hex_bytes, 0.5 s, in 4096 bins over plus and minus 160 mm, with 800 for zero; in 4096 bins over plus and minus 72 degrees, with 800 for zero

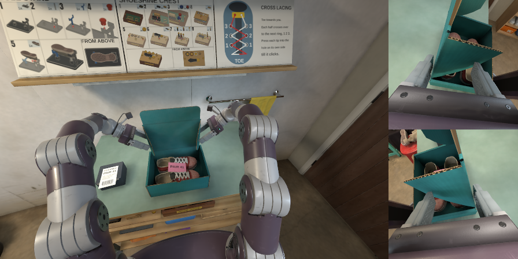R 33 471 516, -75 64 -14, -13 8 99, 74. L -237 471 469, 76 64 12, 22 -9 -97, 74. Base. Camera 705, 0 64 77, 100 0 0

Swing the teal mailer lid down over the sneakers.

6B756E9026F38136B9373693A9E90D912806950367800800800
